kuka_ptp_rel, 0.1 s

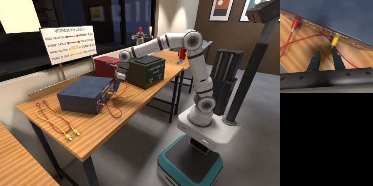R joints 48 17 94 11 49 -29, 476 -415 98, 34 -16 -93, -42 -91 0, 30. Torso joints 310. Base. Camera 866 286 507, -57 -66 -49, -76 65 0

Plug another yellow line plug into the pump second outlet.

PTP_REL {A1 0.62, A2 -0.12, A3 -0.16, A4 2.38, A5 1.93, A6 -7.63}
